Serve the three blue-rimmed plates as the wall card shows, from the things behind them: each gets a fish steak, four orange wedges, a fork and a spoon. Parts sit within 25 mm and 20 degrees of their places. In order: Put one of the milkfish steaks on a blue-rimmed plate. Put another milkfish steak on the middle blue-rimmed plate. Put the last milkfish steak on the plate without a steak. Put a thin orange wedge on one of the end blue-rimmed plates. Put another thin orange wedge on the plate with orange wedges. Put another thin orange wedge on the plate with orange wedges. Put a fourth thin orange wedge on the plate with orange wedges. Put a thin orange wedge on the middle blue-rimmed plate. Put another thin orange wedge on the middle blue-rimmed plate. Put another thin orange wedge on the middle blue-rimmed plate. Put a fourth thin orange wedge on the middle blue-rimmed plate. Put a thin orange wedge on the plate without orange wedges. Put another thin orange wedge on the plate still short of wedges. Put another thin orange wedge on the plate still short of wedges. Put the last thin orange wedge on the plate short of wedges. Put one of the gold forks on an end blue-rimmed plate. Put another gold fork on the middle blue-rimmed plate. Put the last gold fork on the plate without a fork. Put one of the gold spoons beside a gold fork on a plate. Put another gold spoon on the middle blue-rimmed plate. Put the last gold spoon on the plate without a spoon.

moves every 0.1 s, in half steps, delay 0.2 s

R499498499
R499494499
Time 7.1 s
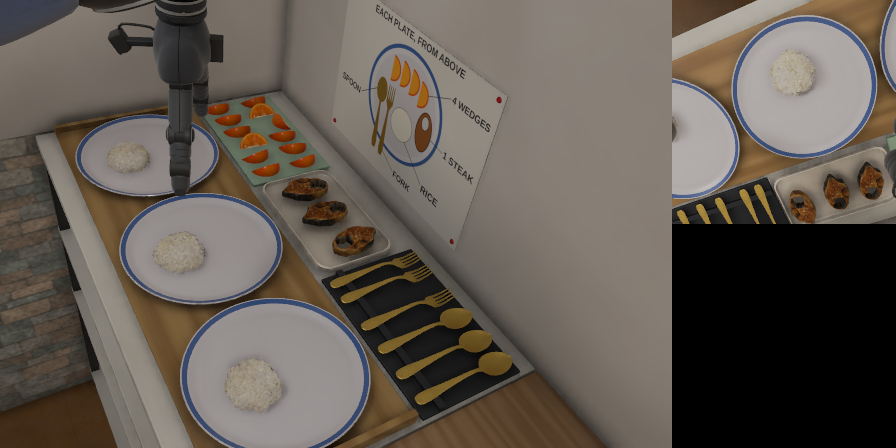C541 R466628432500600500490500599152t500408677i515590678m485590678e477518327

R497480500e500486500
R496464498e500470500
R496450498e501460499
R497448497e501458499
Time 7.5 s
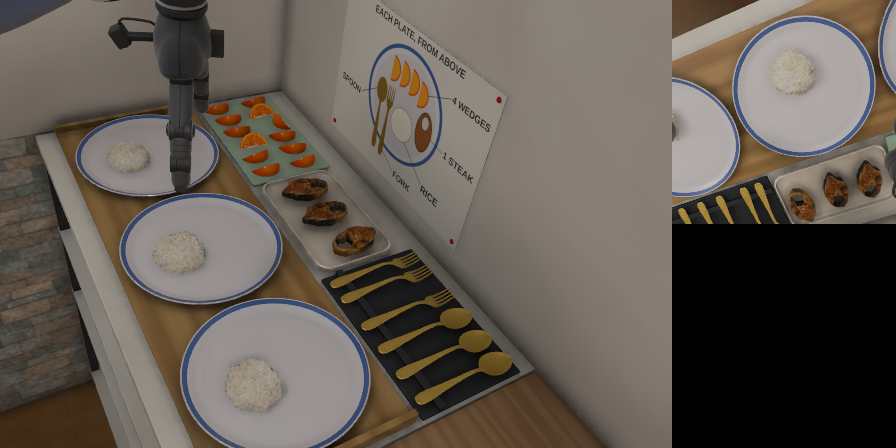C541 R467625432500600500490500599152t500408677i515590678m485590678e477517327

R499452499e500458500
R499460499e501464501
R497456500e501462501
R497454500e500458500
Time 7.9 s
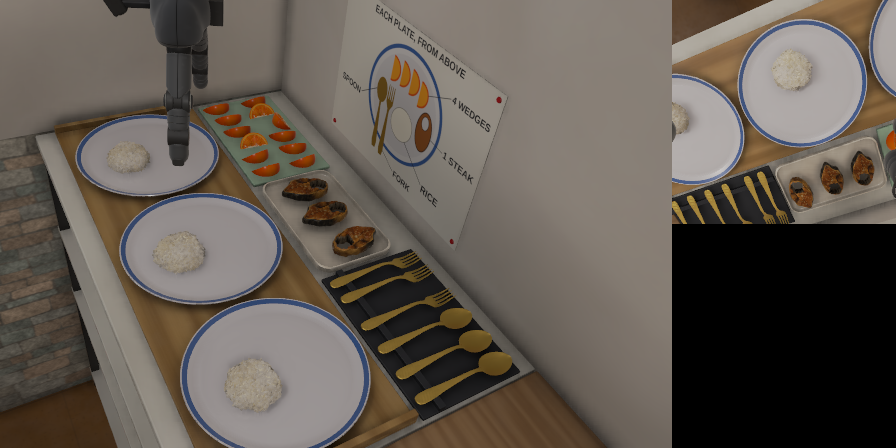C541 R466615432500600500490500599152t500408677i515590678m485590678e477507327

R497460500e501464501
R499476499e504476502
R499490499
hold
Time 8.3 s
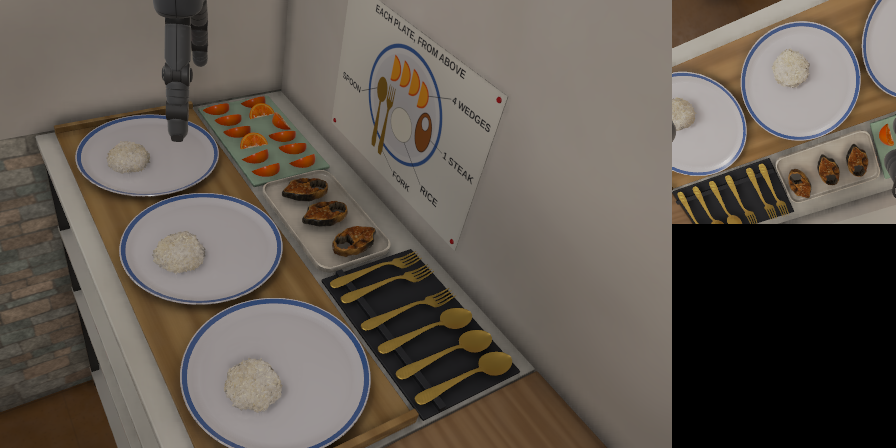C541 R466606432500600500490500599152t500408677i515590678m485590678e477498327

hold
hold
hold
R502502496500488500500t500507500i500493500m500493500e493482498
R509510492500470500500t500512500i500488500m500488500e487464498
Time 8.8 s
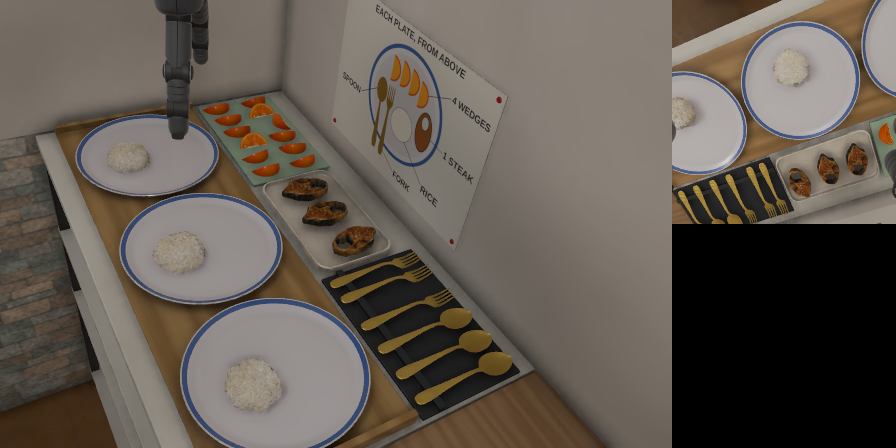C541 R467606432500600500490500599152t500408677i515590678m485590678e477497327

R518518487500448500500t500511500i500489500m500489500e492470494
R526528481500430500500t500509499i500490499m500490499e505494487
R533534477500420500500t500507499i500489499m500489499e510508485
R536538477501414499500t500506500i500489500m500489500e508500488
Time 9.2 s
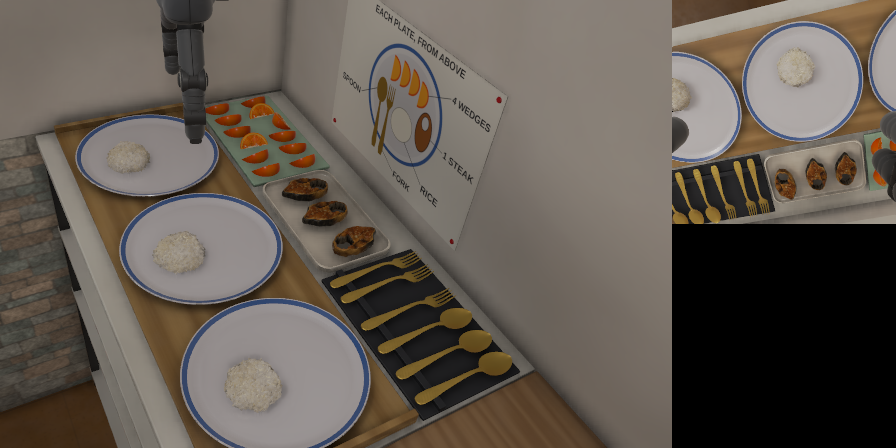C541 R469609431500600499468500595137t500419677i515579679m485579679e475491327

R535538479501410499500t500506500i500488500m500488500e502490490
R533536477500410500500t500507500i500487500m500487500e499488493
R532536476500410500500t500508500i500488500m500488500e497490497
R533536477500410500500t500508500i500495500m500495500e496486496
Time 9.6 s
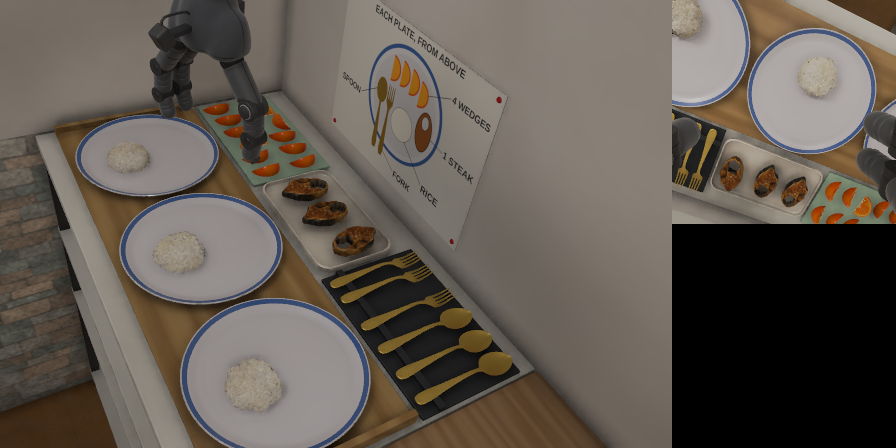C541 R477617426500600500417500556116t500427677i515566678m485566678e476490325

R533536477501412499500t500509500i500497500m500497500e494488503
R533538477501412499500t500509500e493488504
R533538477500410500500t500499500i500496500m500496500e491490508
R533536477500410500500t500507500i500490500m500490500e490492512
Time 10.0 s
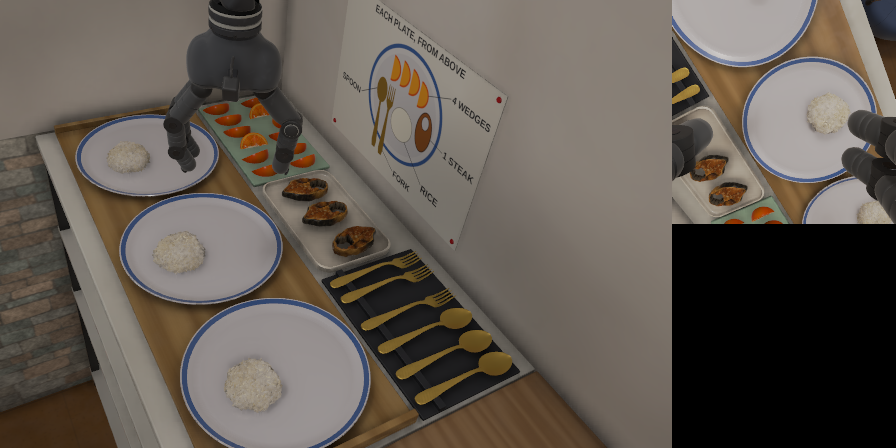C541 R484626421500600500400500491096t500437677i515556678m485556678e475487325

R535536479501410499500t500503500i500499500m500499500e490494512
R533536477501412499500t500510500i500495500m500495500
R532534479500416500500t500501500i500505500m500505500e498508507
R532532479500420500500t500499500e511522498
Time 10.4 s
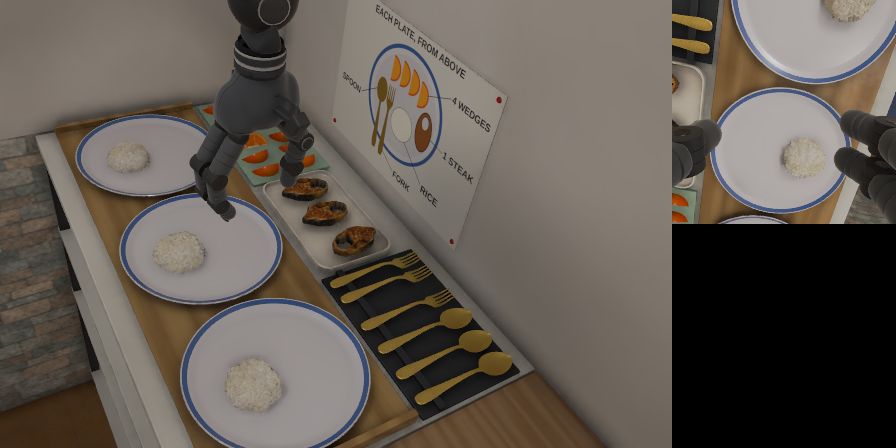C541 R492635416500600499429500430084t500444677i515550678m485550678e472484328

R531532480501422499500e513524496
R531532480501422499500e508520500
R528532480500422500500e514530498
R528530483500424500500e523540490
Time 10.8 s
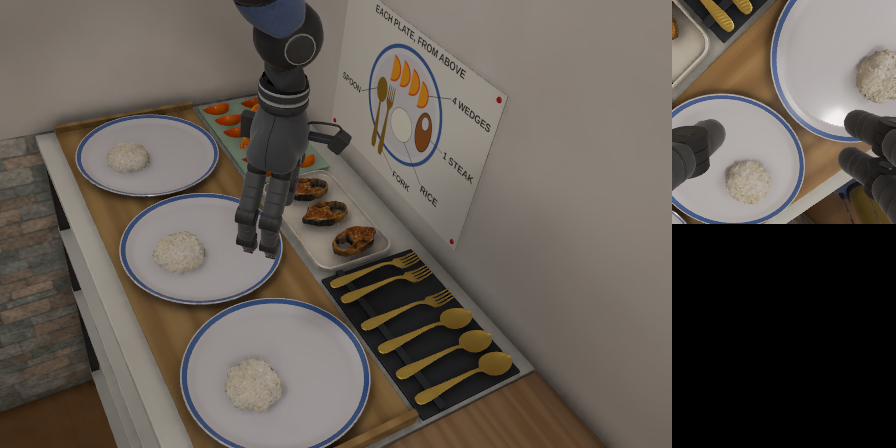C541 R500643412500600500483500401086t500445677i515554678m485554678e473487329

R528530483501430499500e525540485
R519522485501446499500e522536485
R510512490500464500500e518530487
R504504496e510520493
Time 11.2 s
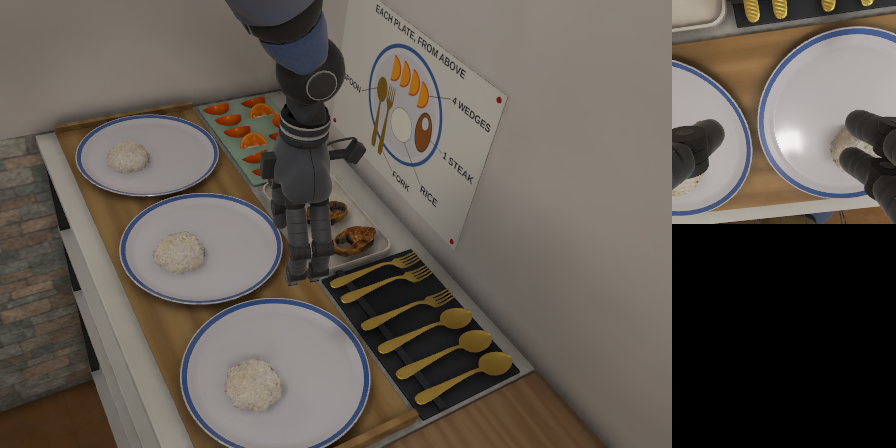C541 R507651408500600500540500408087t500444677i515554678m485554678e476493327

Re503510500
R497496500500500497500
hold
R499498501500500500500
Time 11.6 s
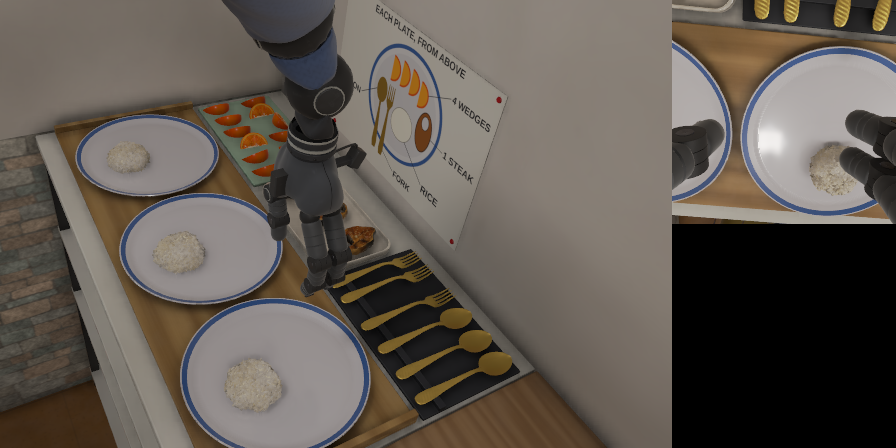C541 R508653407500600500554500416087t500444677i515554678m485554678e478496325

hold
hold
hold
hold
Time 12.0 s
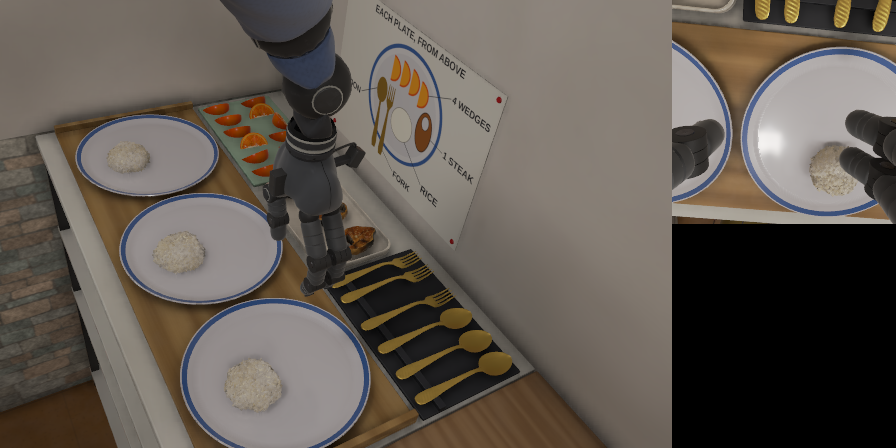C541 R508653407500600500554500416087t500444677i515554678m485554678e478496325

R496494498
R496494498
hold
R497498500
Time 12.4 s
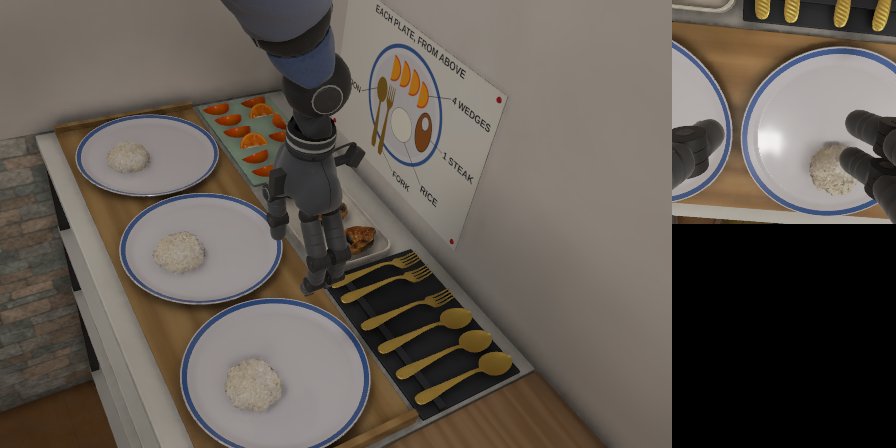C541 R508652407500600500554500416087t500444677i515554678m485554678e478495325

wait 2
R497496497
R499496496 B500500501
R500498492 B500501502
R500498489500502500500 B500502503
R502498487 B501502504
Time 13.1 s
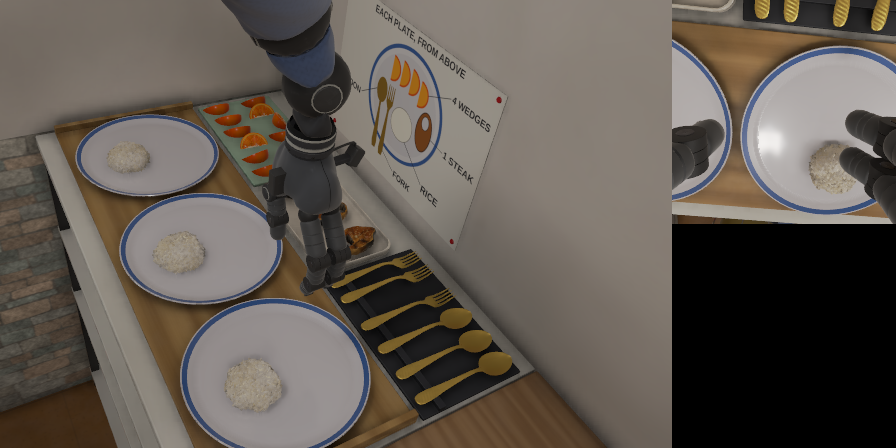C541 R508652406500600500554500416087t500444677i515554678m485554678e478495325

R503498483500502500500 B501502506
R505498479500502500500 B500502507
R507498475500504500500 B500503507
R507496472 B501504508
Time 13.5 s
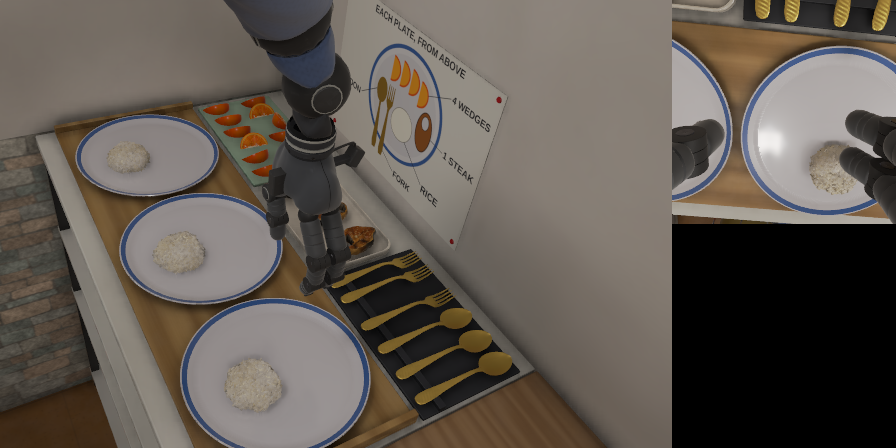C541 R508652407500600500554500416087t500444677i515554678m485554678e479495325

R508498471500504500500 B501504509
R511498468500504500500 B501504510
R511498465500504500500 B501504512
R511498462499506499500 B501505513
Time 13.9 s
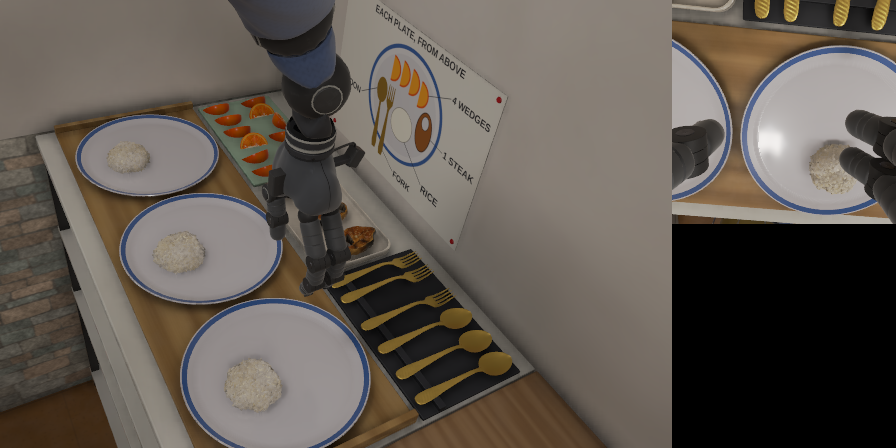C541 R508652406500600500554500416087t500444677i515554678m485554678e481493325

R512498457499506499500 B501505513
R513498455500506500500 B501506513
R515498451500506500500 B502506515
R516498450499506501500 B502506516
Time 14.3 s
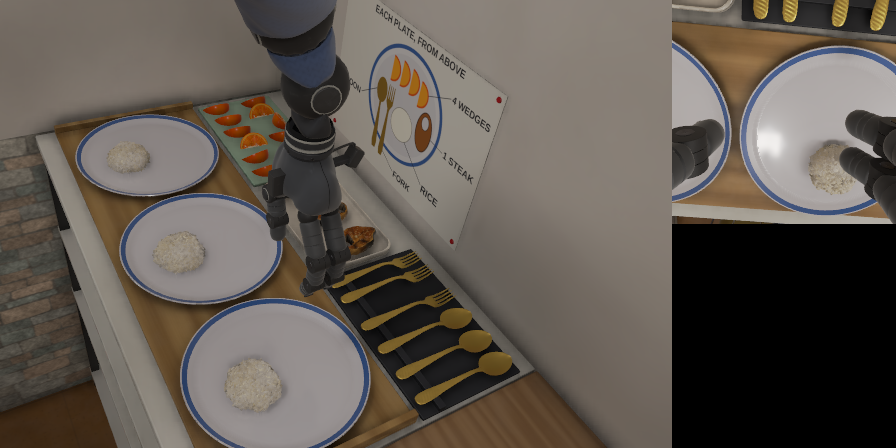C541 R508652406501600500554500416087t500444677i515554678m485554678e484492326

R518498448499506501500 B501507517
R516498444500506500500 B501507517
R515496443500506500500 B502507518
R518496440500508500500 B502508519
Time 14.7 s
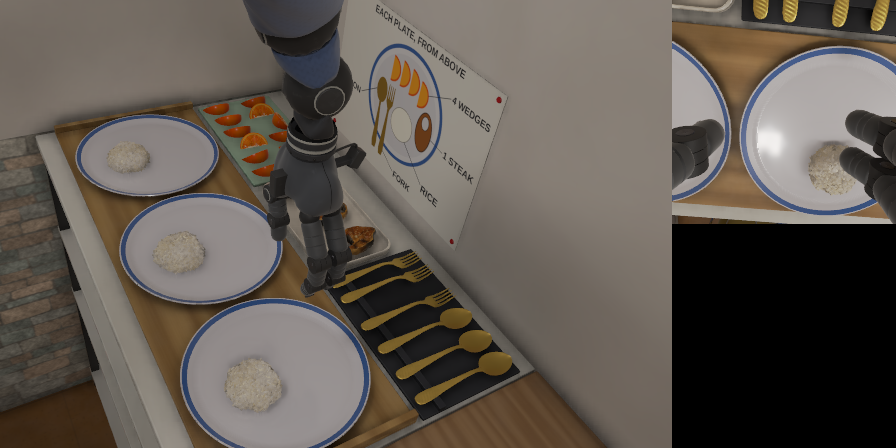C541 R508653406500600500554500416087t500444677i515554678m485554678e488491327

R521498440499508499500e514494460 B502508519
R519498438499508499500e514492460 B502508520
R519496436499508501500e516494455 B502508521
R520498433499508501500 B501509522
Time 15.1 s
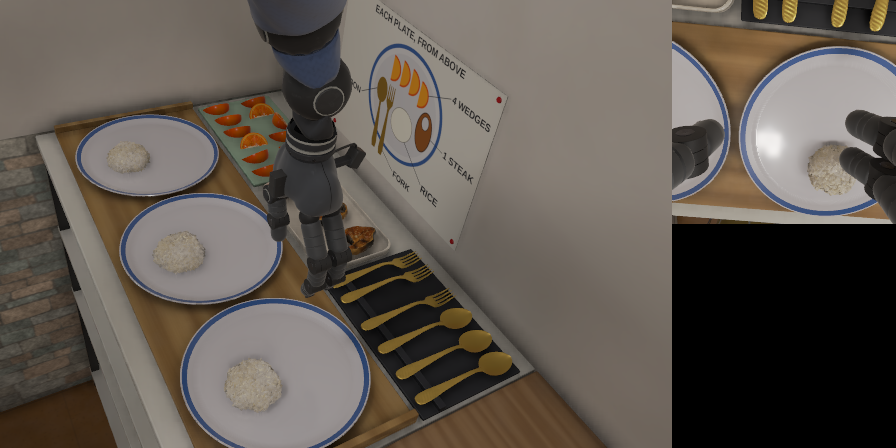C541 R508652406501600500554500416087t500444677i515554678m485554678e491488328

R521498431500508500500 B501509522
R521498429500510500500 B502509522
R523498427500510500500 B502509523
R523498427499510499500 B502509523
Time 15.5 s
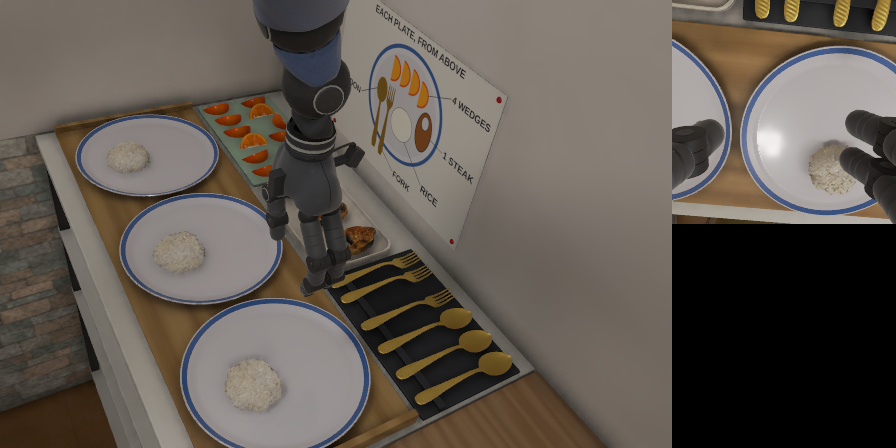C541 R508652406500600501554500416087t500444677i515554678m485554678e495486331

R524496426499510499500 B502510523
R523496424499508501500e516494444 B502510524
R521496423499508501500 B502510525
R523498422499510499500 B502510525
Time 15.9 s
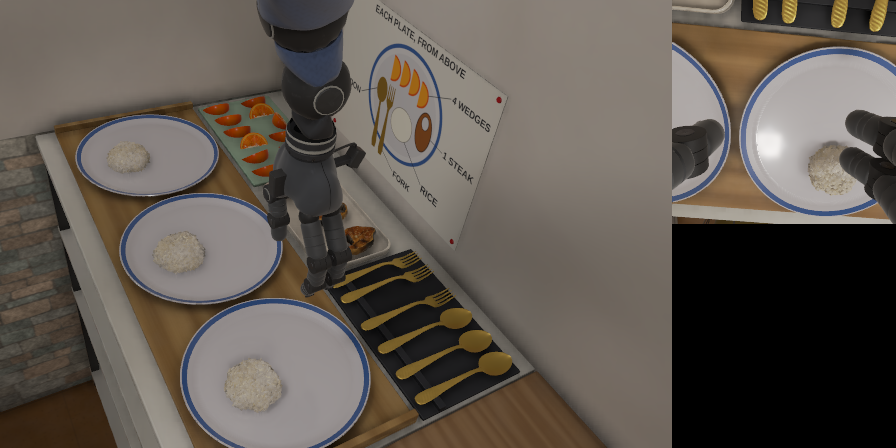C541 R508652406500600501554500416087t500444677i515554678m485554678e499484332

R524498420499510499500 B502510524
R524496423500510500500 B503510524
R524496420500510500500e524510420 B503510525
R524498420499510501500e527518415 B502510525
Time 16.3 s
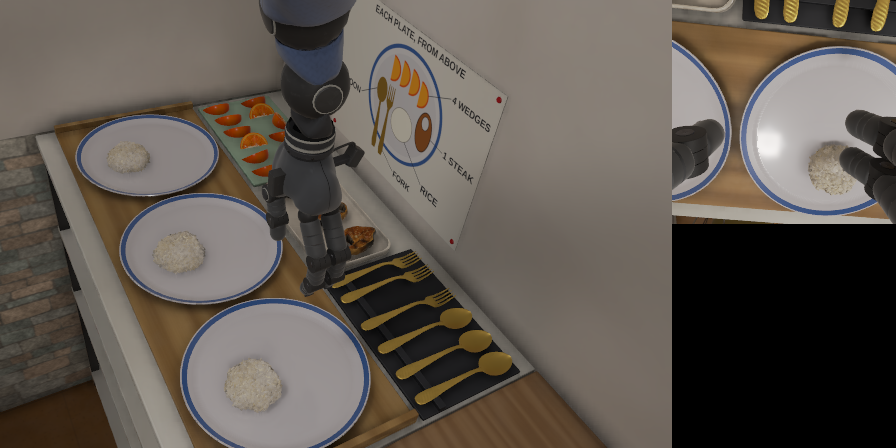C541 R508652406500600500554500416087t500444677i515554678m485554678e502482335

R524498420499510501500e526520416 B502510525
R523498422499510499500e525518415 B502510525
R523498422499510499500e523520413 B502510525
R523498422499510499500e522520412 B502510525
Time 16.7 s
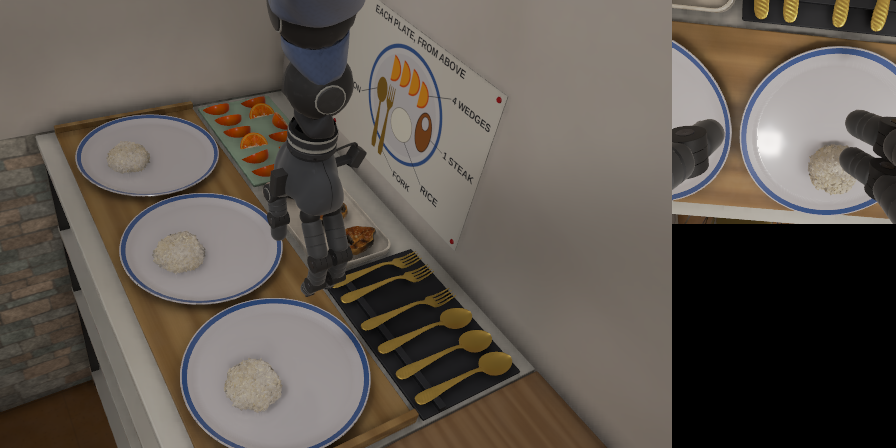C541 R508652406500600500554501416087t500444677i515554678m485554678e507484334

R524496423500510500500e519520412 B502510525
R524496423499510501500e519520412 B502510525
R523498422497510500500e518524413 B502510524
R524498423499510499500e515524413 B502510524
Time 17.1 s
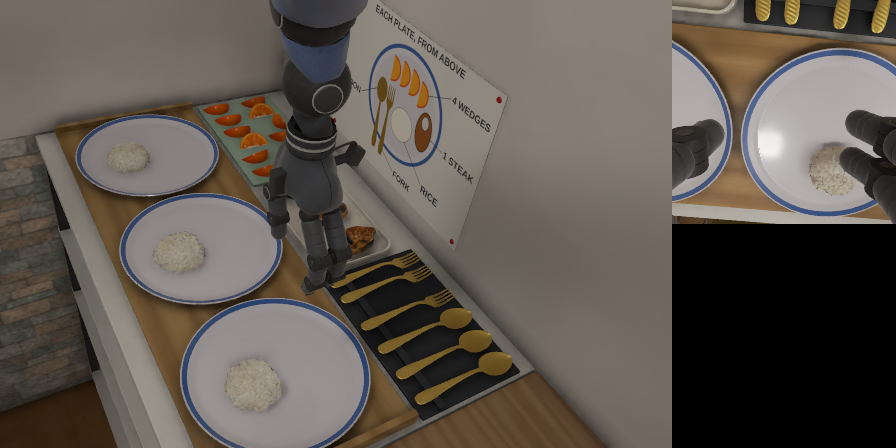C541 R508652407500600501554501416087t500444677i515554678m485554678e511487331

R523498424500508500500e512522413 B502510524
R521496426500508500500e510524414 B502509523
R521498429499510499500e510526414 B502509523
R521498429499510499500e509528413 B502509523
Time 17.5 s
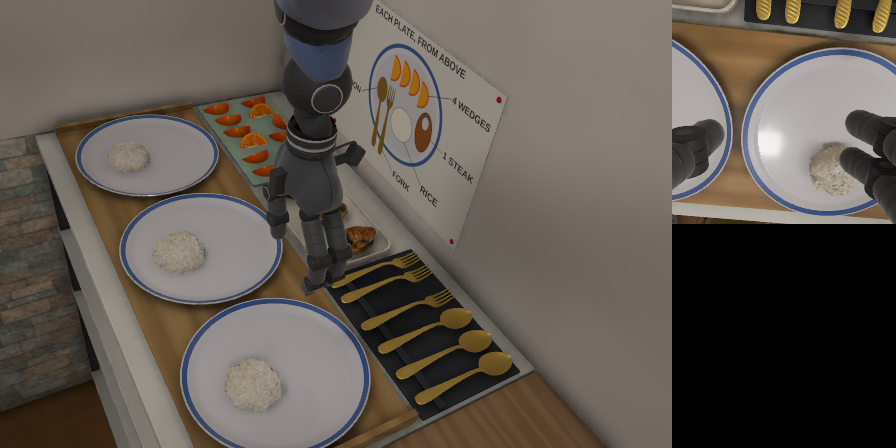C541 R508652407500600501555501416087t500444677i515554678m485554678e514490328

R521496431500508500500e506526415 B502509522
R520496433500508500500e503524418 B502509521
R519496436499508499500e503528421 B502508520
R519498436497508500500e503530421 B502508520
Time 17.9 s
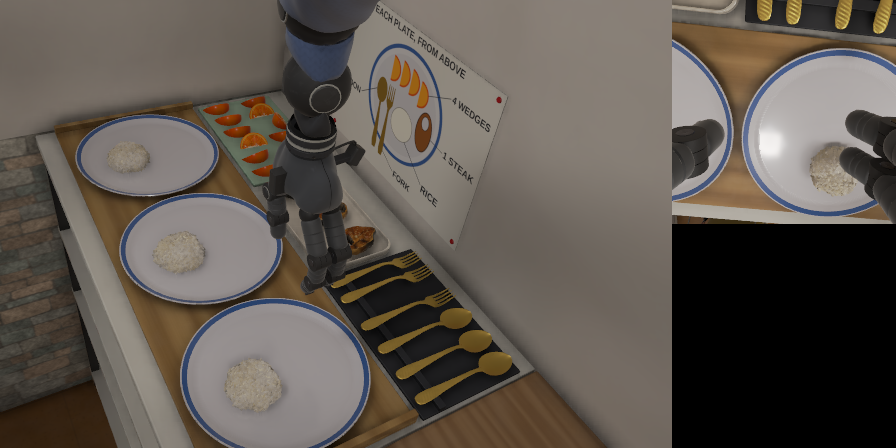C541 R508652407500600501555501416087t500444677i515554678m485554678e516495325

R518498437499508501500e500528424 B502508520
R518498440499508499500e499528425 B501508519
R516496444499508499500e499528428 B501507518
R515496445499506499500e497526432 B502507517
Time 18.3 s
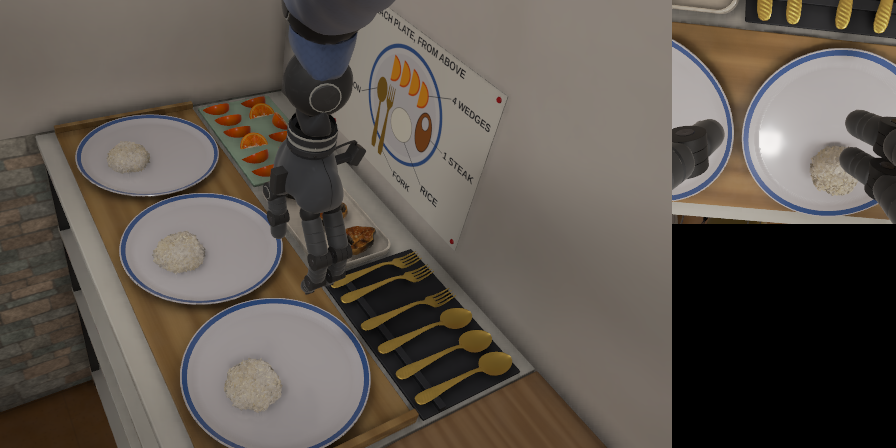C541 R508652408500600500555501416087t500444677i515554678m485554678e516500322

R516498447500506500500e496528433 B502507516
R516500450500506500500e494524435 B501506516
R513496452499506499500e494522440 B501506515
R512496454499506499500e494526443 B501506514
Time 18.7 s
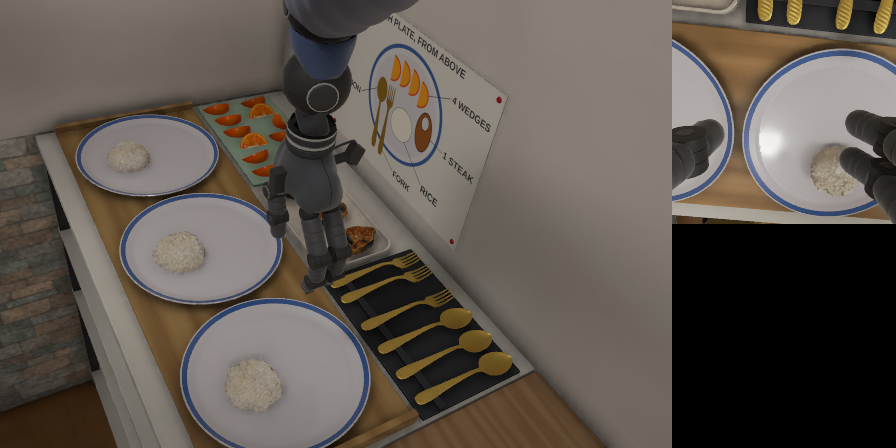C541 R508652408500600501555501416087t500444677i515554678m485554678e516506318

R511496459500506500500e494528449 B501505513
R510498461e493526454 B501505512
R510498464499504499500e493520457 B501505511
R508496468499506499500e494520464 B501504511
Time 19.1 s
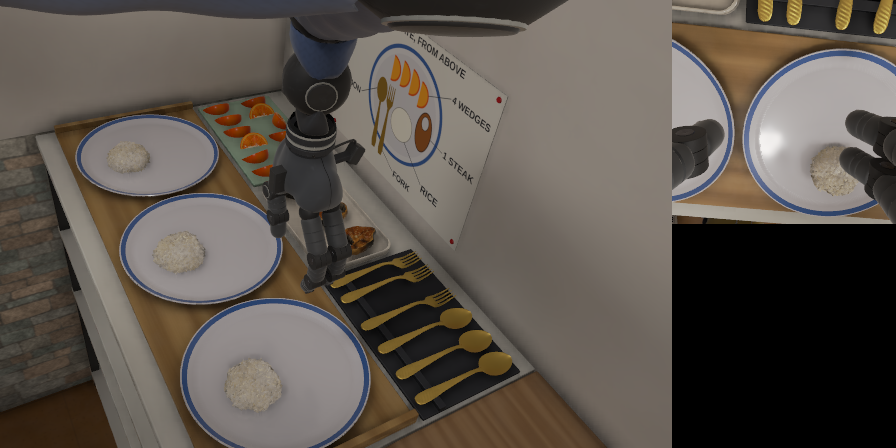C541 R507652408500600501555501416087t500444677i515554678m485554678e514511315

R507496472e494520462 B501503510
R505498473500502500500e494518470 B501503508
R505498476500502500500e494518470 B501503507
R504496480500504500500e495516477 B501503506
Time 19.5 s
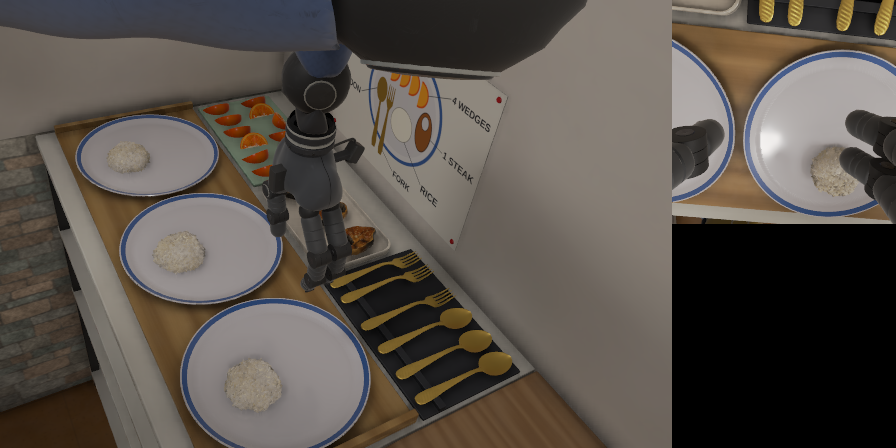C541 R507652408500600500555500417087t500444677i515554678m485554678e513515314

R503496483e495514477 B500502505
R501496486e496512484 B500502504
R500496489e498510489 B500502504
R500498494
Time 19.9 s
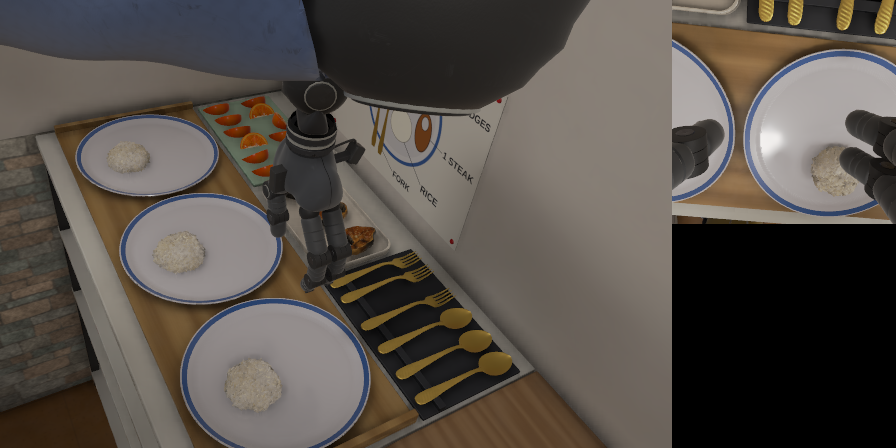C541 R507652408500600500555500416087t500444677i515554678m485554678e512518312

R499498496
hold
hold
hold
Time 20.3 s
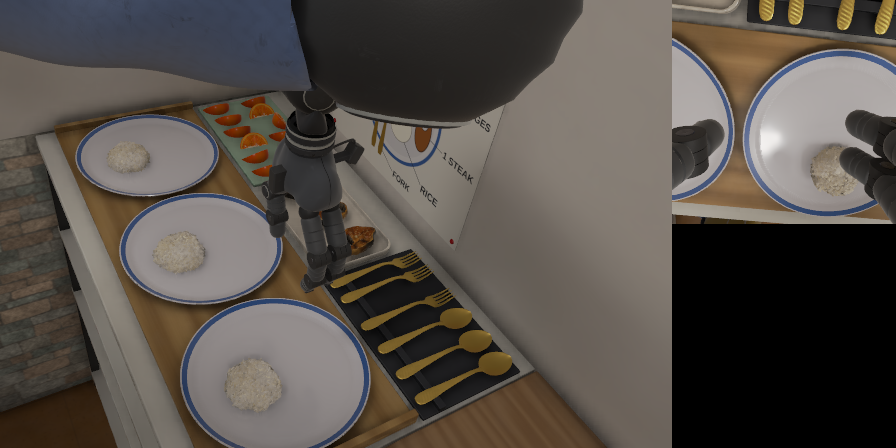C541 R507652408500600500555500417087t500444677i515554678m485554678e512519312

R497498503t500501500i500499500m500499500
R499502517t500505500i500495500m500495500e505506514
R504508537e511506539
R510518567t500505500i500495500m500495500
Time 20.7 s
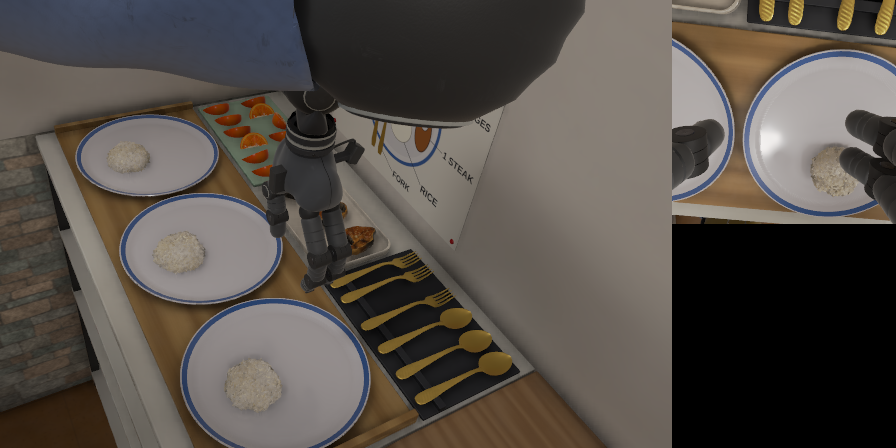C541 R507653409500600500555500417087t500445677i515554678m485554678e512519312

R516526597t500505500i500495500m500495500
R518530614t500505500i500495500m500495500
R519530618501502499500i500497500m500497500e510492635
R519530618t500511498i500491499m500491499e503496633
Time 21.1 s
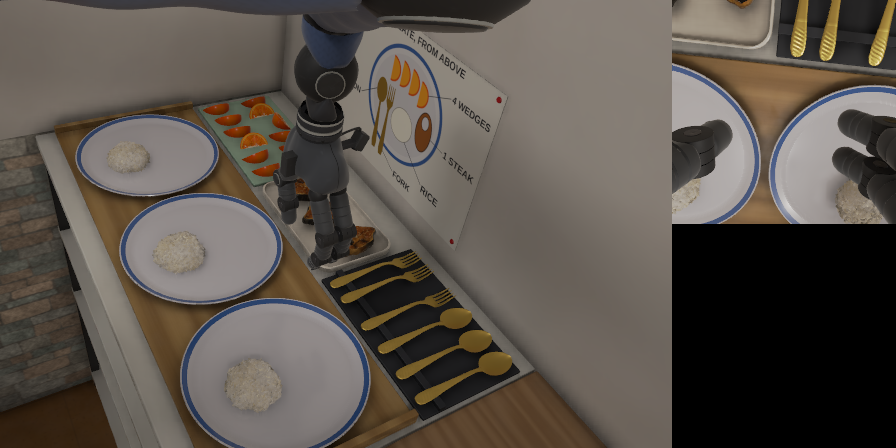C541 R511658425500600499555500417074t500451677i515548678m485548678e516517330

R520528615t500504500i500497500m500497500
R517530607t500499500i500500501m500500501
R516530600i500503501m500503501e495538595
R515534590i500502500m500502500e497566571
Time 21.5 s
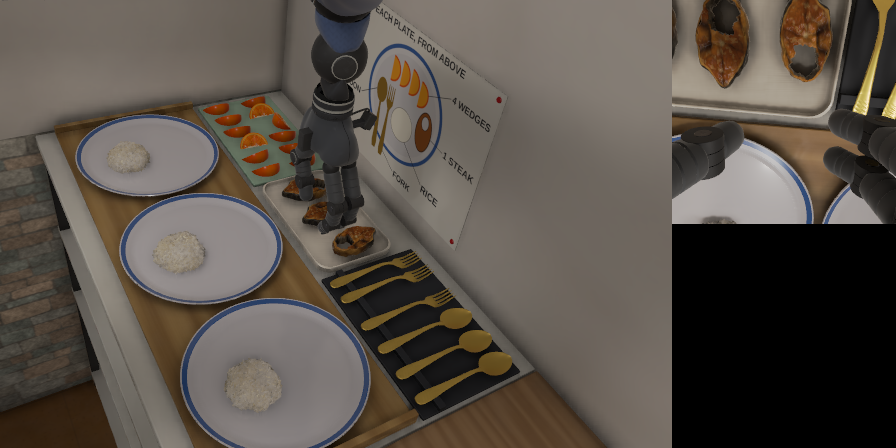C541 R516665451500600499554499416061t500458676i515542678m485542678e517516360

R513540576e498584554
R508542547t500499500
R503534521501502499500
R500518506e503540500
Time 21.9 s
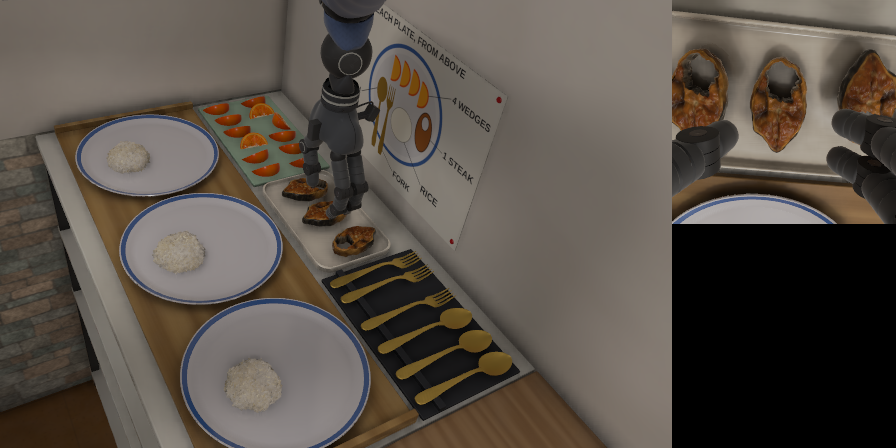C541 R519674470499600499554499416067t500455676i515544678m485544678e516528378

R497502500
hold
hold
hold
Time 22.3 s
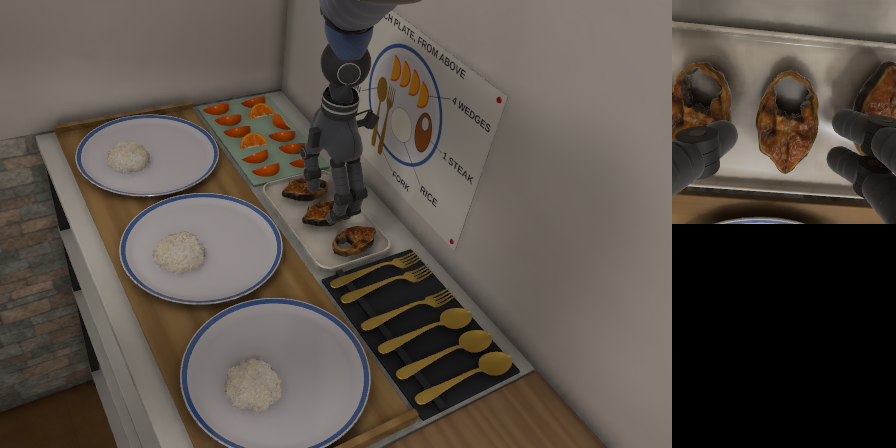C541 R519678471500600499554500416068t500454676i515544678m485544678e515534380

hold
hold
R497496500
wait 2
R501514499t500503500i500497500m500497500
R504530496500498500500
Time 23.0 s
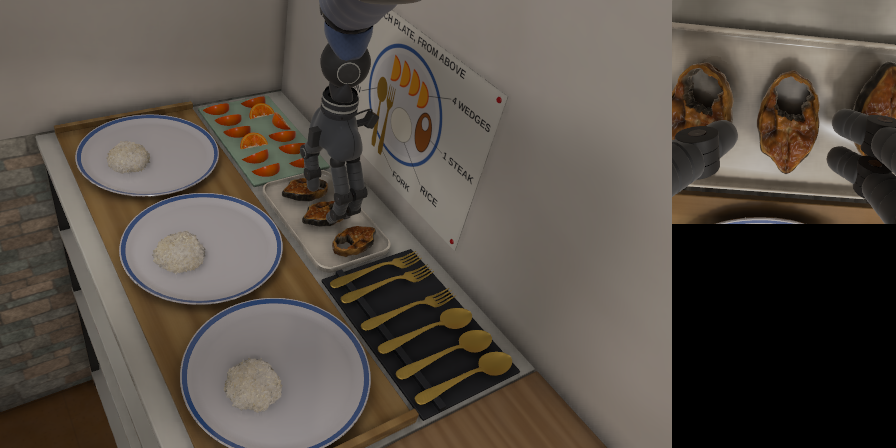C541 R520678471500600500554500416068t500454676i515544678m485544678e515534380

R503536494t500512499i500491499m500491499
R500532497t500503500i500498500m500498500
R496518498501500499500t500512498i500490499m500490499
Rt500497501i500501501m500501501
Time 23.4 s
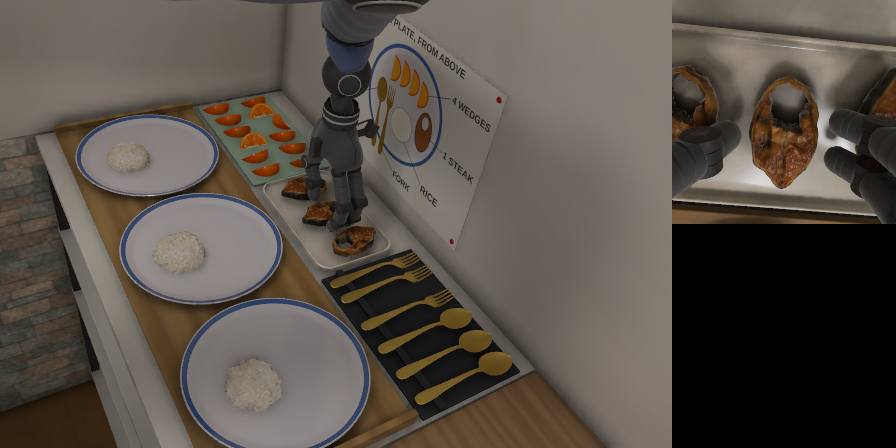C541 R521684471500600499554500416060t500459676i515541678m485541678e515537381

Rt500495501i500502501
Rt500493501m500503501
Rt500502501i500497501m500497501
R497502500i500496500m500496500
